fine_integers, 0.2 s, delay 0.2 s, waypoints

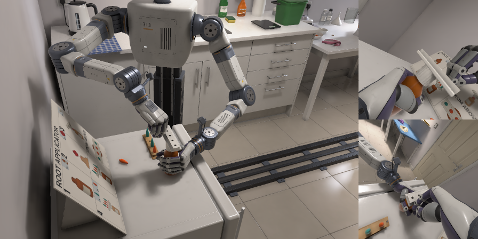R 548 102 1004, 1 0 -100, 33 94 0, 0, tips 15 55 120, 24 52 125, 5 40 119, -10 42 57, -22 42 52. L 576 116 922, 28 -96 -8, -96 -28 -3, 2, tips 15 -31 122, 22 -55 123, 5 -41 117, -13 -51 121, -28 -64 108. Base. Camera 1333 311 1638, -81 -14 -57, -19 98 3
54828,10240,100414,5232,30926,33,0,1510,5508,11960,2398,5198,12454,506,3976,11876,-968,4226,5689,-2177,4187,5165,57576,11647,92167,14724,-11425,13886,207,1534,-3122,12162,2150,-5513,12275,487,-4144,11699,-1269,-5107,12102,-2802,-6389,10815,0,0,0

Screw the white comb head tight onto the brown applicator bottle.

52844,11227,100327,5248,30957,69,57,2064,8213,10051,1876,3306,11441,405,3192,11375,-1068,4324,5595,-2144,4183,5151,57584,11620,91738,14768,-11326,13818,0,1644,-6194,11019,2076,-4473,11946,491,-4045,11682,-1252,-4960,12059,-2888,-6112,10750,-13,10,1
